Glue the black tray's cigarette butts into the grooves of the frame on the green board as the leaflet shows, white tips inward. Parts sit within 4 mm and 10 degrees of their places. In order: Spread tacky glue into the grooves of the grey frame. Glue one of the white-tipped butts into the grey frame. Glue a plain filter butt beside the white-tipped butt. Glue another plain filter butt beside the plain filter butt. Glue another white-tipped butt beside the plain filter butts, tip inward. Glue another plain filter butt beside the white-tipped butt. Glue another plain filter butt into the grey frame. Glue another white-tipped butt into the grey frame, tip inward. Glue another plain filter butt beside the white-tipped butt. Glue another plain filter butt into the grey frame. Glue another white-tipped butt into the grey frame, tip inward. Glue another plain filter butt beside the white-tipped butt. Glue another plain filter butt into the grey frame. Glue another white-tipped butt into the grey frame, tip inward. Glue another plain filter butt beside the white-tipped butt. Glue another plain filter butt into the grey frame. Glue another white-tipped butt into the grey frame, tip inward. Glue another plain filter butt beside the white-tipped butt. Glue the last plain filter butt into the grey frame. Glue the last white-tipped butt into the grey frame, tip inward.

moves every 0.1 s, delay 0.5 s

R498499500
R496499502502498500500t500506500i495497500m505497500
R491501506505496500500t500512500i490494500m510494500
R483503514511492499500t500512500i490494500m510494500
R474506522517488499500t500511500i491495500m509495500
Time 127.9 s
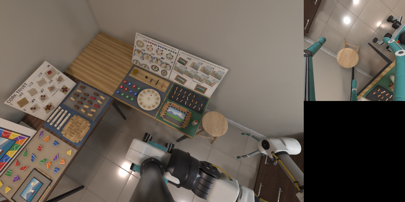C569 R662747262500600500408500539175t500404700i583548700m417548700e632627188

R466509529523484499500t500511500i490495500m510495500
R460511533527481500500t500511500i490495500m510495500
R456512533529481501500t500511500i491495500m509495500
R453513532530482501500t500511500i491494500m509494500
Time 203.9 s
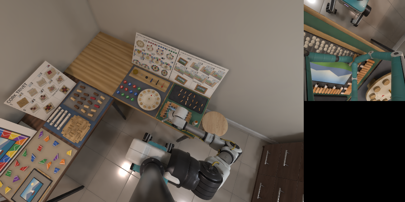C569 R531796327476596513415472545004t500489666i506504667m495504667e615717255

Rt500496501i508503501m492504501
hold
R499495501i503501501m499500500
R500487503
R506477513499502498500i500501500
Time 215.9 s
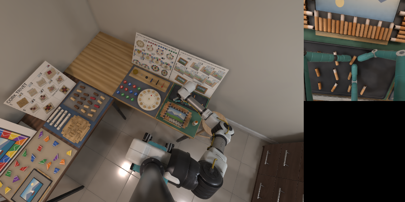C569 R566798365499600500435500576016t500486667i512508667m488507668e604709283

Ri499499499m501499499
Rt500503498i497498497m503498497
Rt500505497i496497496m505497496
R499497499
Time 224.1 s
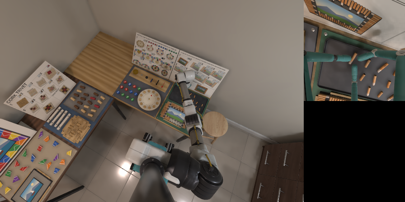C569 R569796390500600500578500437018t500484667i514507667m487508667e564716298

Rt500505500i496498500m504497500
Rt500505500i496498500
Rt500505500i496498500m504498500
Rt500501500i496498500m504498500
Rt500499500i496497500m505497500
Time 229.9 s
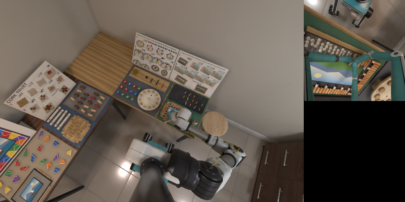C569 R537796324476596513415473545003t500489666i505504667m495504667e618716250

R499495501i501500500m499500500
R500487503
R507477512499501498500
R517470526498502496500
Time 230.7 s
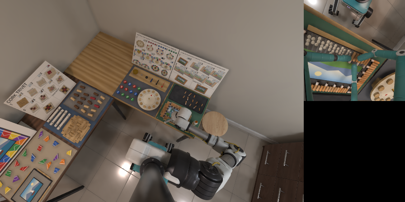C569 R537794324476596513415473545018t500485668i514508667m487508668e618715251

R544500569495505491500
R544504567495505491500
R540507560495505491500e476485546
R534511551496504492500e475487541
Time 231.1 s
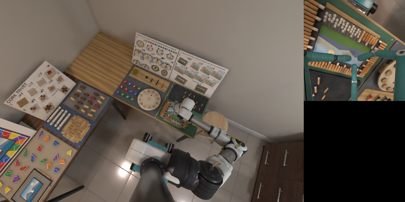C569 R547786339483598510415480549018t500485668i514508667m487508668e619711260

R526512539497503494500
R518512527499502496500
R510508516500502497500
hold
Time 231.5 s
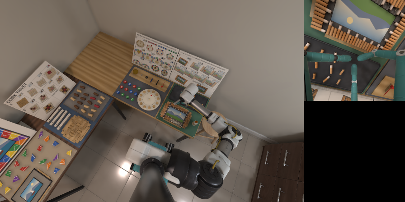C569 R563787361493600504417492555018t500485668i514508667m487508668e613706276

R501501502
hold
hold
hold
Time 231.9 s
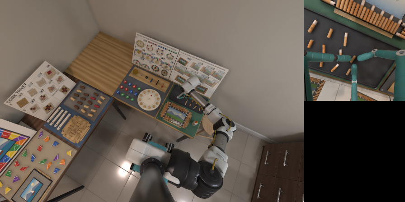C569 R572791373499600500419499558018t500485668i514508667m487508668e605703288

R497503501
R495507502500501500500
R495511502
R496513501
R498511500
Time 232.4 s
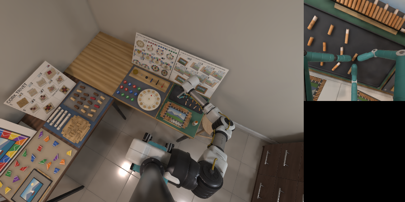C569 R573792374500600500419500559018t500485668i514508667m487508668e604703289

R499508499
hold
hold
hold
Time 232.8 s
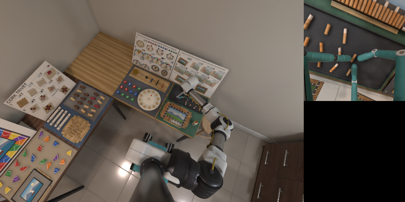C569 R572795375500600500420500560018t500485668i514508667m487508668e602703290

Rt500503500i498499500m503499500
Rt500505500i496498500m504498500
Rt500505500m504498500
Rt500505500i496498500m504497500
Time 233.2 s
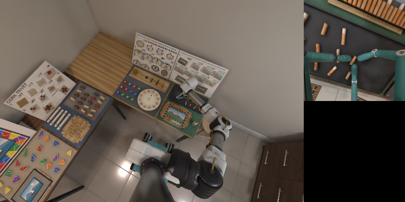C569 R572798375500600500420500560018t500485667i514508667m487508668e601705290

Rt500499500i496498500m504497500
Rt500499500i496497500m504497500
Ri496497500m505497500
Ri496497500m505497500
Ri496497500m504497499
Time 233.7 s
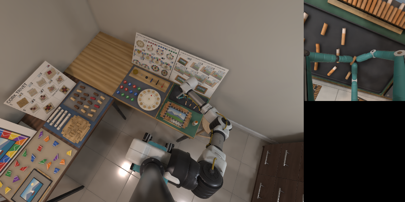C569 R572798375500600500420500560010t500489667i510506667m490506668e601705290

Rt500502498i498498498m502498497
Rt500505497i496497496m505497495
Rm505497496
R499498500
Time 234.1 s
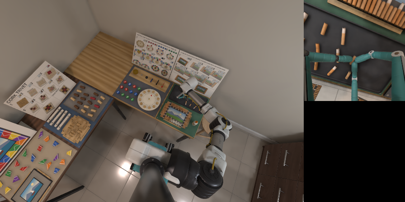C569 R572798375500600500420500560005t500488668i506504668m494504668e601705290

R499495500
R499491500
R499488500
R499487499
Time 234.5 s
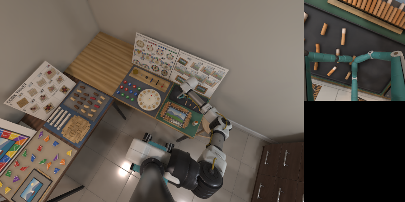C569 R572798375500600500420500560003t500488667i505504667m495503668e601705290

R499487499
R499487499
R499490500
hold
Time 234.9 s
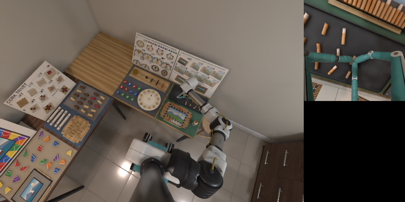C569 R572797375500600500420500560003t500489667i505504667m495504668e601705290

hold
hold
hold
R495494493
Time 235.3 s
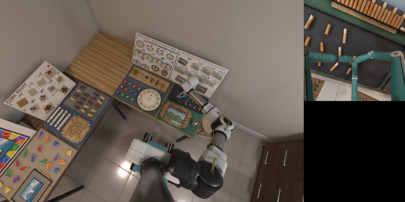C569 R572793375500600500420500560003t500489667i505504667m495504668e603703289

R490490485501499501500
R482485470503498504500
R474482455504496506500
R466483442505495507500e532507456
R461487434505494508500e530508452
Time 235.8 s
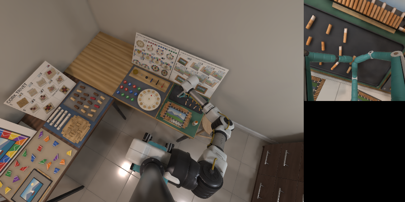C569 R572792375500600500420500560003t500489667i505504667m495504668e603703290

R458492430505494509500e526510450
R457495429505494509500e521511449
R458498431504495509500e517511451
R460502436504495508500
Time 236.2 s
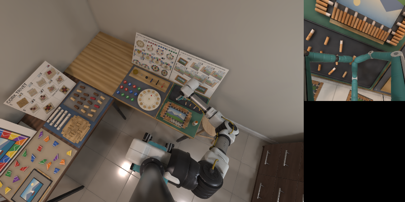C569 R566787365496600503418494558003t500489667i505504667m495504668e609704283

R465509444503496507500
R471516454503496506500
R479522466502497505500
R485525478
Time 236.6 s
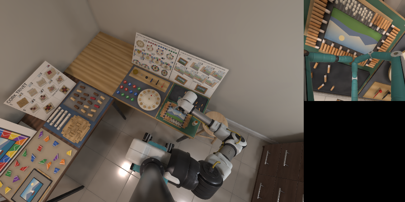C569 R552785343486599510416483551003t500489667i505504667m495504668e618708267

R492522488500499502500
R495516494
R498509498
hold
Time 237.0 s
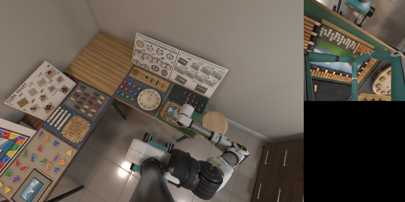C569 R541788326478597513415475546003t500489667i505504667m495504668e620712253

hold
hold
hold
Rt500503499i497498498m503497497
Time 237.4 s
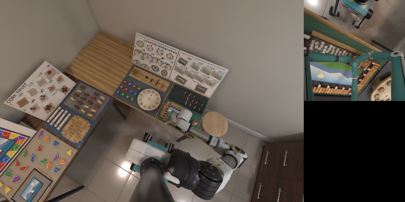C569 R538795321476596513415473545003t500489667i505504667m495504668e619715249

R499499499t500500499i501500499m498500499
Rt500497501i506503500m493503500
Rt500496501i508504501m492504500
Ri507503501m492504500
Rm497502500
R499495501i501500500
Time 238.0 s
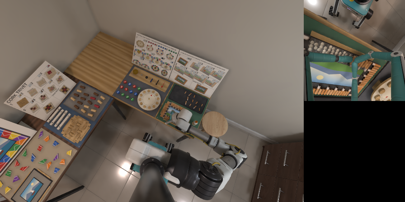C569 R538796321475596513415472545003t500489667i505504667m495504668e619715248

R501488503
R506478512500500498500
R515471527499501497500
R525472544498502495500
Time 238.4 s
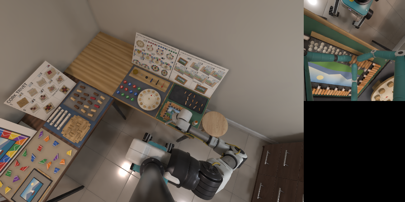C569 R538796321476596513415473545017t500485668i512507668m487507667e619715248

R533479559497502493500
R538488567496502493500
R540494570495503492500
R541498571495503492500
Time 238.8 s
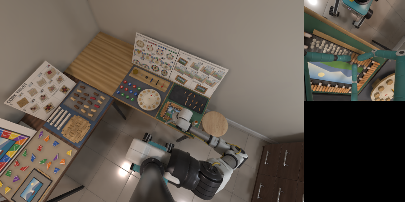C569 R539793323476596513415473545019t500485668i514508668m487508667e620714249

R541500571496503492500
R541502570496503492500e476482552
R540505568496503492500
R536508562497502493500
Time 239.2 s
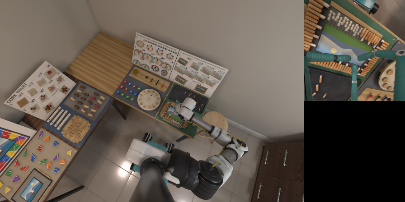C569 R549786340482598510414480548019t500485668i514508668m487508667e619709262

R530511552498502494500
R523512540499502495500
R516510527499501496500
R510508516500501497500
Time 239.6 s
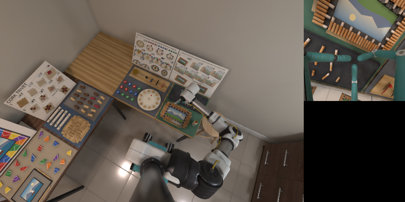C569 R563786363491599505415490551019t500485668i514508668m487508667e612704278

hold
hold
hold
hold
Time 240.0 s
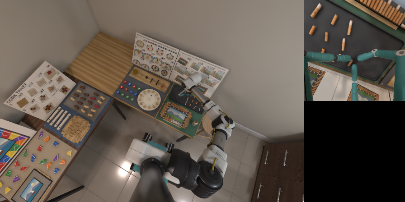C569 R575790381497600501416497554019t500485668i514508668m487508667e601700293

hold
hold
hold
R499498499
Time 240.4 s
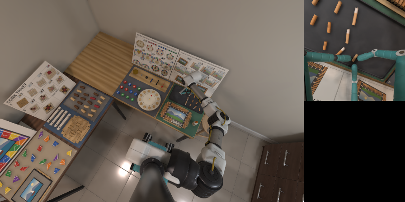C569 R578792385499600500416499554019t500485668i514508668m487508667e597699296

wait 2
R496502501499501499500
R494506503
R494510503
R495512502500501500500
R498511500
R498508499
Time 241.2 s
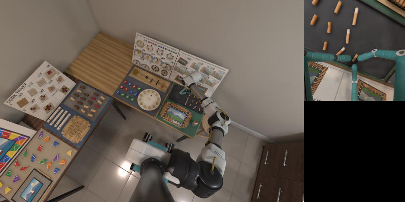C569 R578792385500600501416499554019t500485668i514508668m487508667e598699296

hold
hold
hold
hold
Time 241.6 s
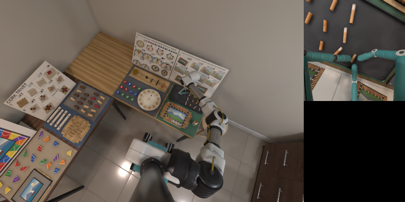C569 R577795386500600500417501555019t500485668i514508668m487508667e594700298

Rt500505500i495498500m504497500
hold
Rt500505500i495497500m504497500
Rt500505500i496497500m504498500
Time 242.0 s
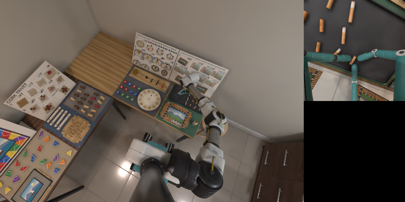C569 R576798386500600500417500556019t500485668i514508668m487508667e593701298

Rt500500499i496497500m504497500
Rt500499499i495497499m505497499
Ri495496499m505496499
Ri496497499m505497499
Rt500503499i498498498m502498498
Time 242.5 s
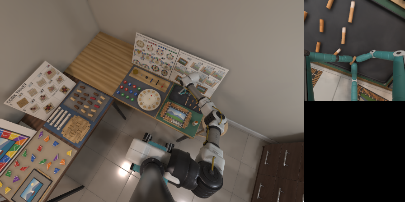C569 R577798386500600500417500556010t500489668i509506668m490506667e593701298

Rt500505497i496497496m504498496
R499497499
R499493499t500505498i495497497m505497497
R499489499i495496497
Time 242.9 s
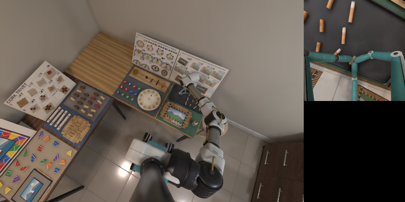C569 R577798386500600500417500556005t500488668i505504668m494504668e593701298

R499487500
R499487500
R499486499
R500488499
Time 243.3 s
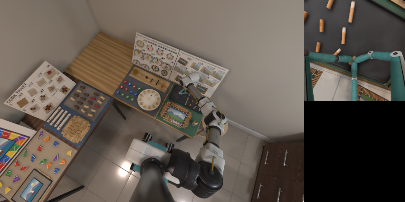C569 R577798386500600500417500556004t500489667i505504668m494504668e593701298

R500492499
hold
hold
hold
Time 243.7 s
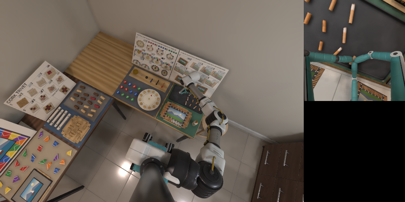C569 R576794386500600500417500556003t500489667i505504668m494504668e595700298

R495495493
R491491484501499501500
R484486469502499503500e531503474
R477483454503498505500
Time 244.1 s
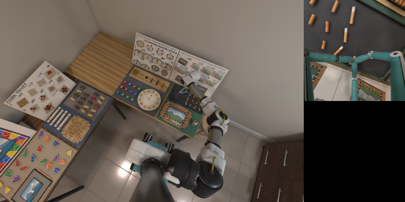C569 R577792386500600500417500556003t500489667i505504668m494504668e596699297

R470484441504497506500
R465487433504497507500
R462491429504497508500
R461493428504497508500
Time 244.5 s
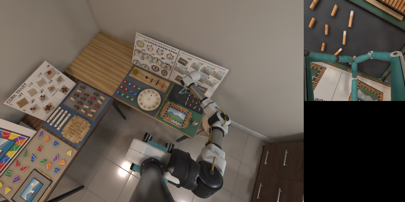C569 R575790383500600500417499555003t500490667i505504668m494504668e598700296

R460496428503497508500
R460498429503496508500
R462501432503497508500e517508452
R465504436503497507500
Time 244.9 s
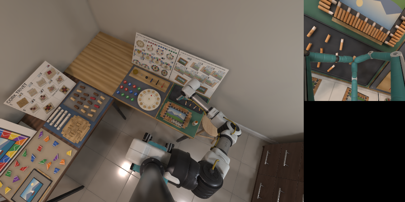C569 R567786367494600505416493553003t500490667i505504668m494504668e611703282

R469510445503497506500
R474517454502498505500
R481522467501498504500
R487524478501499503500
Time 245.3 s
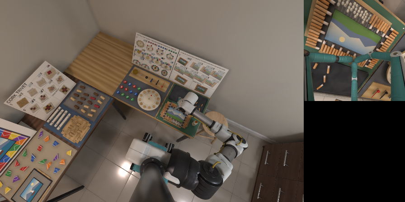C569 R552784342484598510415482549003t500490667i505504668m494504668e619708265

R492521487
R496516493
R498509497
hold
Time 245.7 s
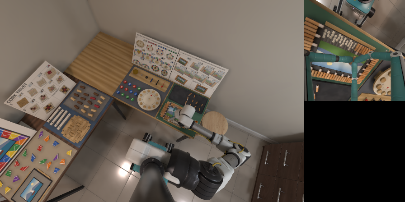C569 R542788324478597512415474546003t500490667i505504668m494504668e622711252

hold
hold
hold
Rt500502499i498498497m502499497
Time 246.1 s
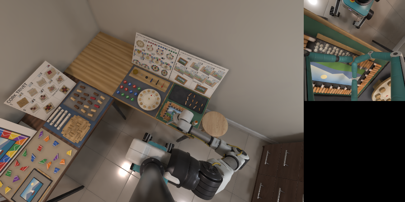C569 R540795320476596513415472545003t500490667i505504668m494504668e621714247

Rt500498500i504501499m497502499
Rt500495501i508503500m493504500
Ri509503500m492503500
hold
Ri502501500m498501500
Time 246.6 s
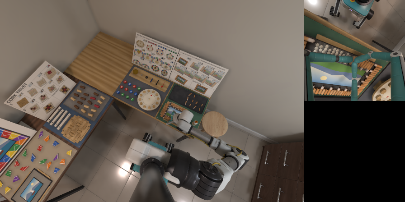C569 R540796320476596513415472545003t500490667i505504668m494504668e621714246

hold
R499498500
R499491501500502500500
R501484503500507499500
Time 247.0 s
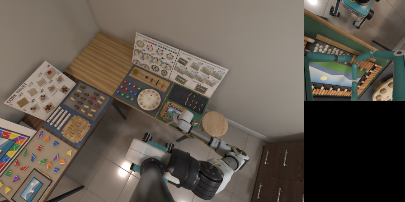C569 R540796320476596513415472545015t500485667i512506668m488507668e621714246

R507475509498521498500
R513472516497537498500
R519475523496552498500
R522483527495561497500
R524490530494565498500e476520513
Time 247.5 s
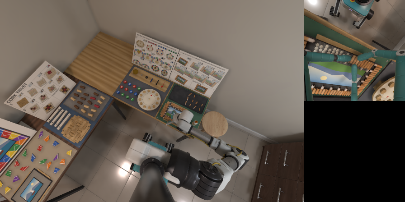C569 R540795320476596513415472545019t500485668i514507668m486508667e621714246

R524495531493567498500
R525498533493568499500
R525500532494568500500
R526500533494568501500
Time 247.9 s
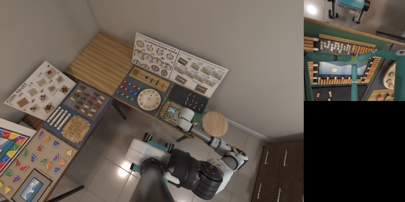C569 R544787325483597518435475572019t500485668i514507668m486508667e619716246

R527501533495567502500e466516523
R527502532495567503500e466513524
R527504531496567504500e467510523
R526506530497565504500e468509522
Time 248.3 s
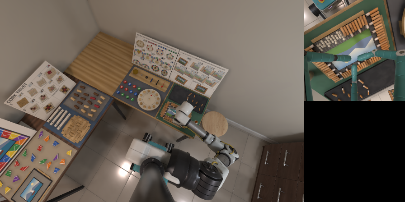C569 R554785335498599517503483599019t500485668i514507668m486508667e610723252

R525509529497562504500e470506521
R522511525498554504500
R518511521499545503500
R513510515500533502500
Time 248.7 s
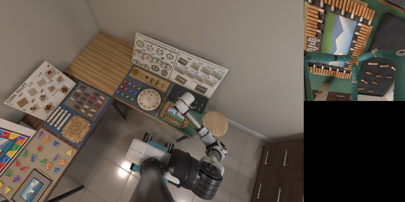C569 R563786346505600508571491569019t500485668i514507668m486508667e598729259

R509508510501522501500
R505505505501512500500
hold
hold
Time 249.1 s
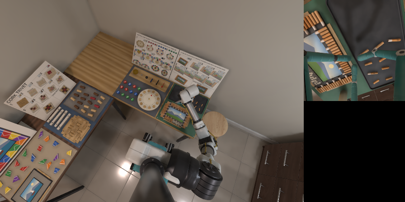C569 R572789355502600500600498505019t500485668i514507668m486508667e588731267

hold
R499498500500500500500
hold
R500501499
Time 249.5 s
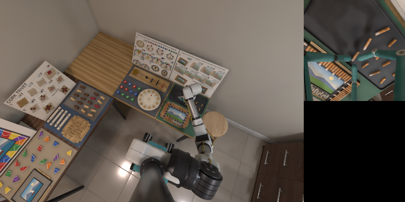C569 R576792359500600499597500474019t500485668i514507668m486508667e583732269

R501505499
R502509499
R501511499501499500500
R500511499
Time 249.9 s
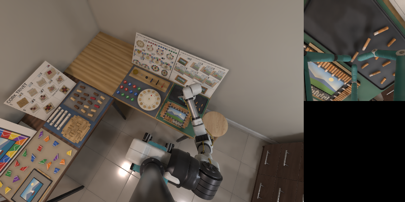C569 R576792359500600500596500473019t500485668i514507668m486508667e583732269

R499509499
R499505500500500500500
hold
hold
